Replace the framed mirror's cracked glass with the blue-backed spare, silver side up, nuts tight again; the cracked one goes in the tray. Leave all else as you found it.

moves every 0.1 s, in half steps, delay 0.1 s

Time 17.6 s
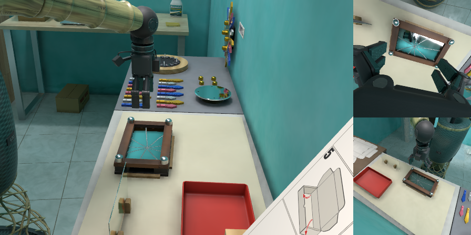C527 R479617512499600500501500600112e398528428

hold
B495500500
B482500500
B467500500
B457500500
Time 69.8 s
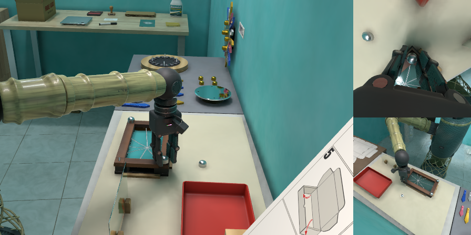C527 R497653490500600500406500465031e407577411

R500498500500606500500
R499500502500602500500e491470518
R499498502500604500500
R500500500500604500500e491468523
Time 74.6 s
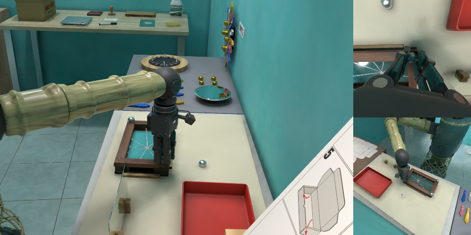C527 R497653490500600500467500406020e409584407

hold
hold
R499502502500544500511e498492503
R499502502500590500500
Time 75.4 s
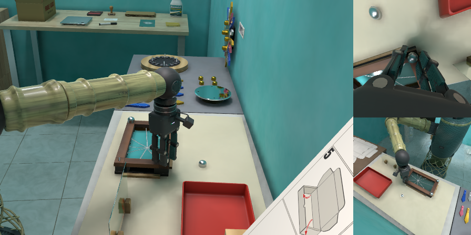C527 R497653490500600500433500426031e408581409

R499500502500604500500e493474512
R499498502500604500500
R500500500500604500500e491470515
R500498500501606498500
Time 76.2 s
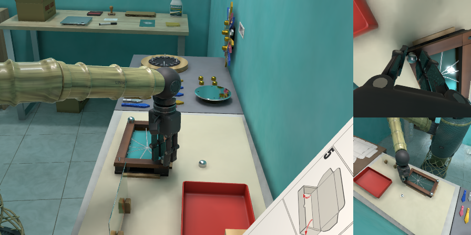C527 R497653490500600500427500569031e405568416

R500498500500610500500e490464529
R499498502500610500500
R499500502500608500500e490462536
R500500500500610500500
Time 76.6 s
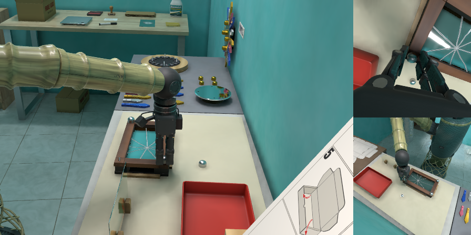C527 R497653490500600500492500600031e403560423

R500498500500608500500e487462544
R499498502500610500500
R499498502500610500500e486462550
R502498501500610500500
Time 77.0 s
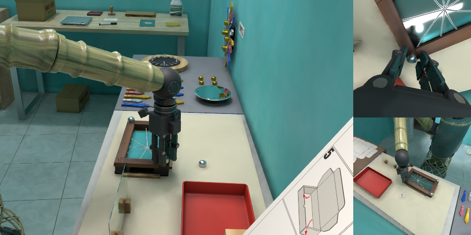C527 R497653490500600500576500565031e400551433

R500500500500610500500e486466557
R499498502501608498500
R499498502500608500500e485468563
R500498500500610500500
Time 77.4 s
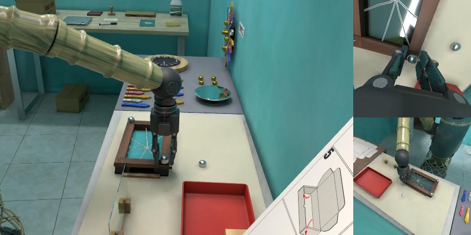C527 R497653490500600500599500488031e397543445

R500500500500588500500
R500498500500544500500
R500500500500490500483e503504488
R501502498500436500500e510518450
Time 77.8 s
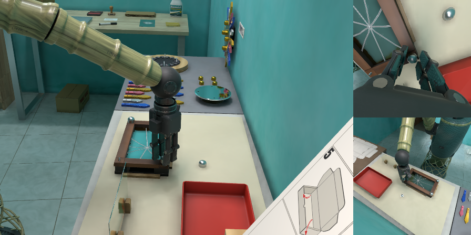C527 R497652490500600500574500433031e395539457

R500502500500402500500
R499500502500390500500e513530428
R499500502500390500500
R499500502500390500500e514538434
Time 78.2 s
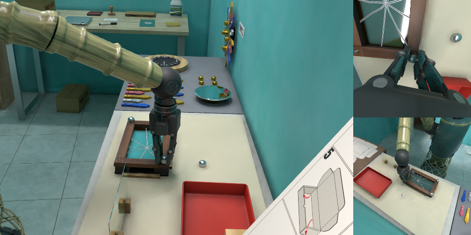C527 R497653490500600500599500489020e397543445

R499500502500388500500
R499500502502388501500e515542441
R499500502502390501500
R499500502500390500500e515544448
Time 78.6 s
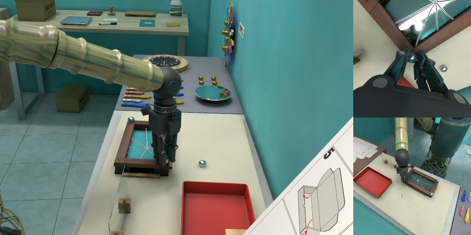C527 R497653490500600499574500567020e400551432

R499500502500388500500
R499500502500390500500e514544457
R499500502500390500500
R499500502500390500500e514540466
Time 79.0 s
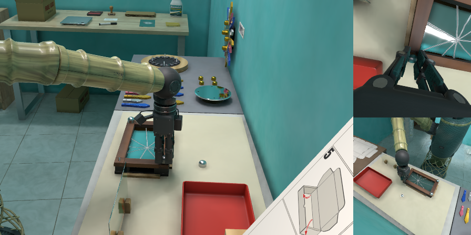C527 R497653490500600499500501600020e403560422

R499500502500392500500
R499500502500394500500e511538474
R499500502499396502500
R499500502499396502500e511536478
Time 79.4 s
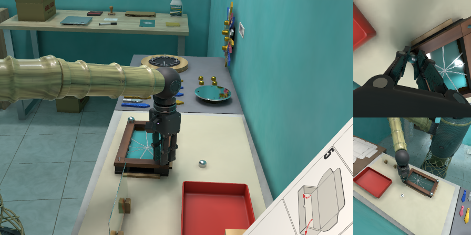C527 R497653490500600500433500574020e405568416

R499500502500396500500
R500500500500396500500e510534480
R499500502500394500500
R500500500500396500500e508530484
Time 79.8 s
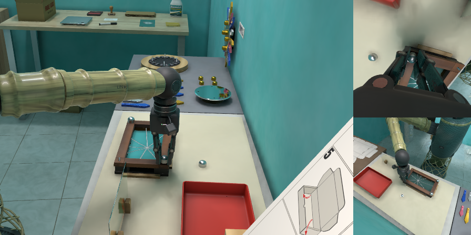C527 R497652490500600499400500494020e407576411

R499500502500396500500
R500500500500398500500e507530488
R499500502500396500500
R500500500500396500500e508528491
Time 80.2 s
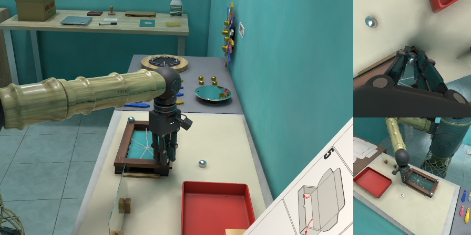C527 R497652490500600500434500425020e409582408

R500498500500396500500
R499498502500396500500e507524492
R499496502498398499500
R500498500498428499500e505516496
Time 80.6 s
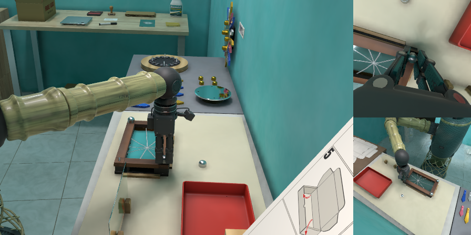C527 R497652490500600500508500400020e410587406

R500498500500470500500
hold
hold
hold
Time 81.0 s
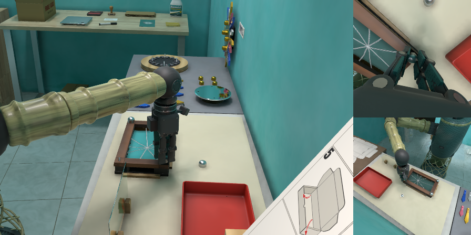C527 R497652490500600500540500408020e410590405

hold
R499484502
R501470503500508500500
R513472513500544500500
R528486527500582500500e516480543
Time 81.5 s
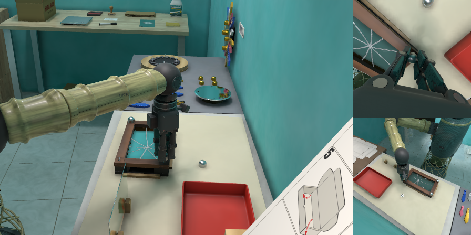C527 R497649490500600500537500407020e410588406

R545496541500602500500e526484560
R555498548500606500500e532484575
R559496552500604500500e532486582
R559498552498604499500e530488586
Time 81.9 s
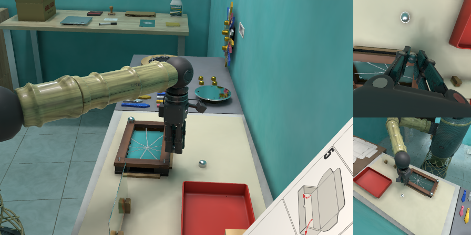C527 R506647498499600500468500405020e415584419

R558500551499604497500e528492585
R558502551501604498500e527498587
R560512551501604498500e528508592
R559530550499604497500e528516592
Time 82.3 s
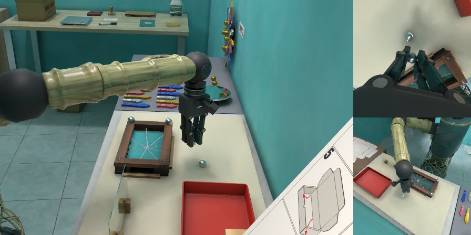C527 R519647509499600500410499457020e422583438

R550552542499606497500e526526577
R537566532501598498500e522532556
R518560516501558498500e514526527
R504544505500520500500e507518504
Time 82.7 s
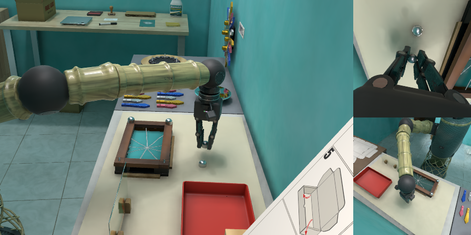C527 R530657518500600500405500532020e428588455

R498522499500504500500
R500512500500500500512
R500506500
hold
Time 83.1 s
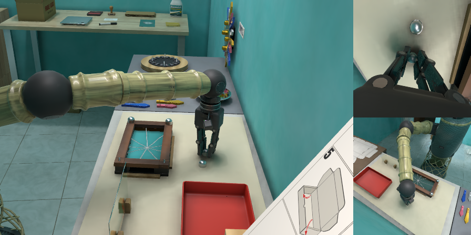C527 R531664519500600500409500541023e429591456

hold
hold
hold
R499482502500544500500
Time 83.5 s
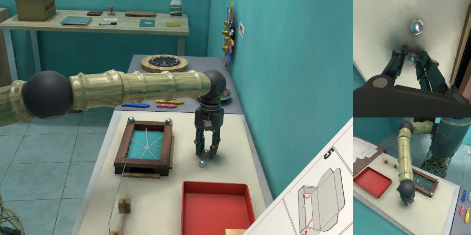C527 R531664519500600500409500540032e429591456

R499464502500586500500
R499446502501598498500e487464513
R496440502501598498500e487464511
R487444511500598500500
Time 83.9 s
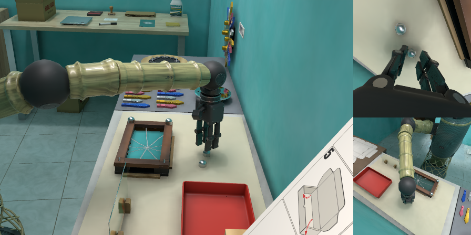C527 R530657519500600500440500580032e427585458

R474448527500596500500
R461466544500592500500e467430543
R453488551502590501500e463428550
R448498555502594501500e466436545
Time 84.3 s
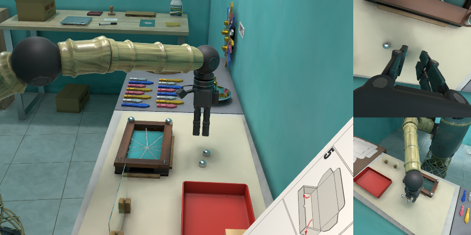C527 R524647526501600500518500598032e422573464

R445500556500596500500e468446541
R444500557500596500500
R442498561502598501500
R442498561502600501500
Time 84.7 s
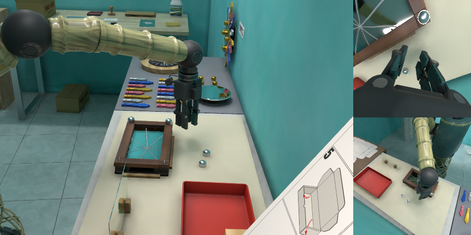C527 R513647537501600500573500569032e414560475

R440498560502600501500e457454563
R450498552502600501500e458462561
R461500542500600500500e461468565
R474500527500574500500
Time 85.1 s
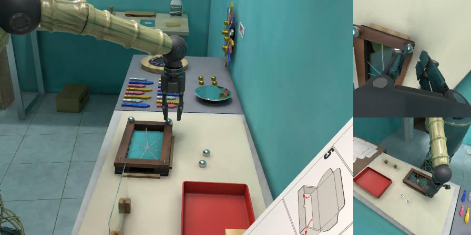C527 R500647550500600500599500489032e404549489

R489500510502532501500
hold
hold
hold
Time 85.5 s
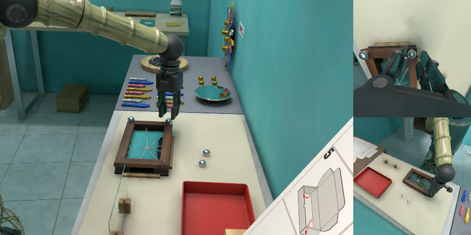C527 R498647552500600500594500466032e400547495

hold
hold
R501512503500518500500
R500524504500534500500
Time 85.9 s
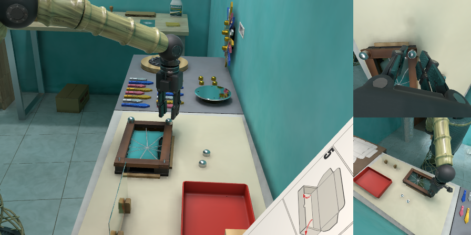C527 R498647553500600500593500464032e400547495

R500526504500526500500
R500522500
R500516500
R500510500500500500476
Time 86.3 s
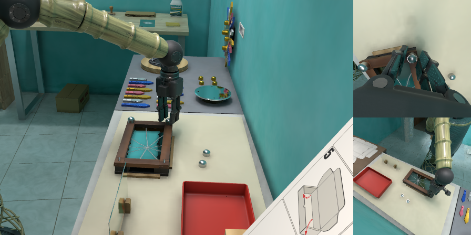C527 R498652553500600500587500450032e400548499

R500504500
hold
hold
R497500501500492500500
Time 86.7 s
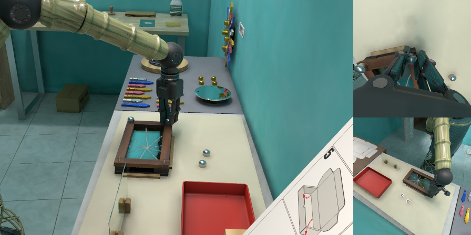C527 R498653553500600500587500450022e401548499

R497500501498452499500
R499500502498412499500e525514452
R500500500499394502500
R502500501501390503500
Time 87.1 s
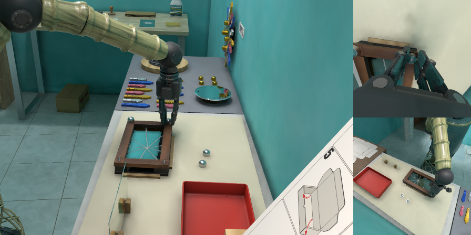C527 R498653553501600499600499493022e403550494

R502500501502388501500e531524441
R502500501502390501500
R502500501500390500500e529530448
R503500502500388500500
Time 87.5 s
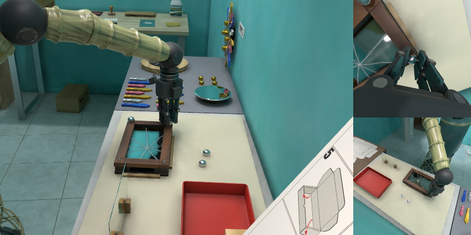C527 R498653553500600499579501562022e409554483

R503500502502390501500
R503500502502392501500e527536456
R505500503501390498500
R504500505501390498500e525536463
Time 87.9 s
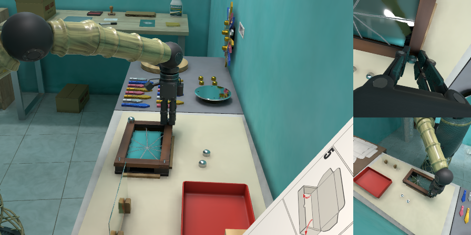C527 R498653553499600499496501600022e415561473

R504500505503390499500
R504500505502390501500
R503502507502390501500e520538475
R503502507503390499500
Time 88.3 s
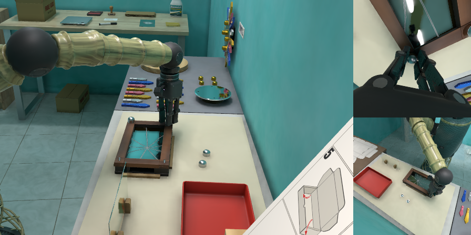C527 R498653552499600499424500564022e419568466

R502502508503390499500e518538474
R502502508502394501500
R500502507502394501500e516536482
R499502509503396499500
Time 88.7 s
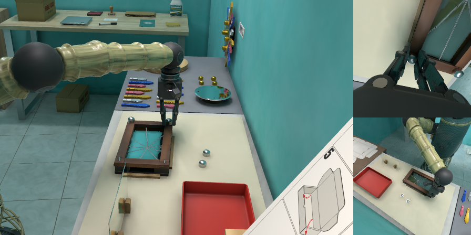C527 R498653552500600499401499488022e423575461

R498502508503396499500e515534483
R498502508502394501500e515536483
R498502508502394501500e513532487
R496502507502394501500e512530491
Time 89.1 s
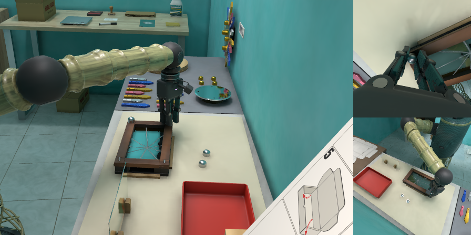C527 R499653552500600499439499421022e425582458

R496502507502394501500e511530490
R496502507501396503500e510530492
R495502504499418502500e509524496
R495502504500460500500
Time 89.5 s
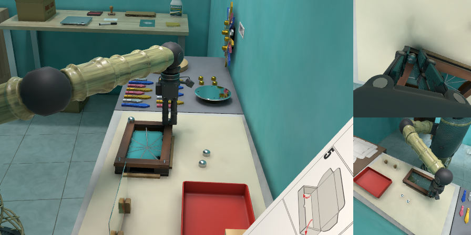C527 R499653553500600499512499401022e428588455

hold
hold
R499500502500500500500
hold
hold
hold
R500500500
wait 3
R499500502500508500510
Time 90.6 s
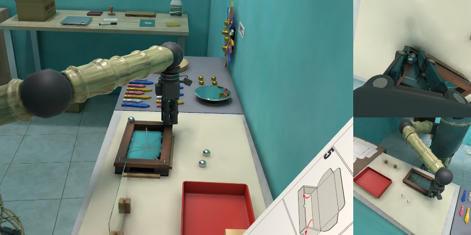C527 R499653553501600500522499402022e428589455

R496500502501544503509e492478509
R496502502502584501500
R498500503500600500500e488470512
R499498502500602500500
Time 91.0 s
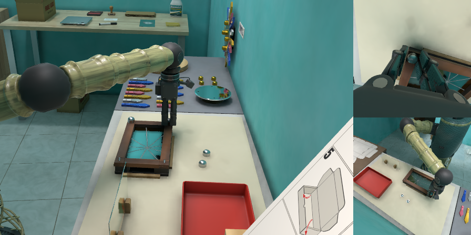C527 R498653553500600500488500401031e426585456

R500500500502606501500e489472510
R498498499501606498500
R500500500501604498500e488472512
R500498500500604500500
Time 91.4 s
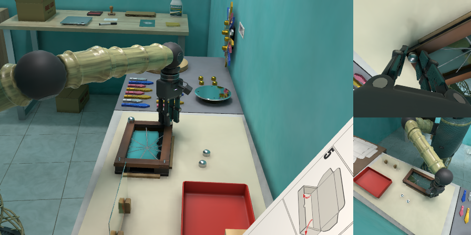C527 R498653553500600500428500431031e424579459

R500500500502604501500e487472518
R499498502500604500500
R499498502500604500500e485470521
R500498500500606500500
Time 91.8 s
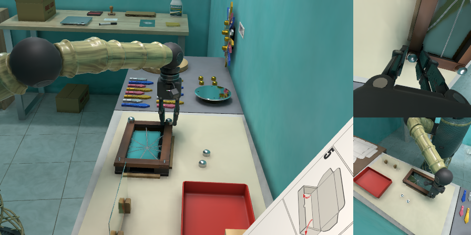C527 R498654553500600500401500514031e421572463

R498500499500608500500e483468525
R499498502501610498500
R499498502501610498500e480468530
R500498500500610500500
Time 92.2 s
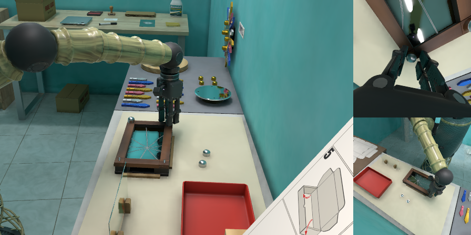C527 R498653553500600500443500582031e417565469

R501500498502610501500
R499500502502610501500e477470538
R499498502500610500500
R500500500500608500500e476472544
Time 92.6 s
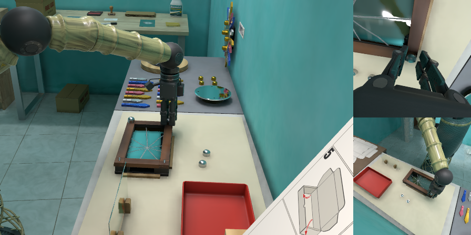C527 R498653553500600500523500597031e412558477

R500498500500610500500
R500498500500608500500e475476545
R499498502500610500500
R499500502500610500500e472480553
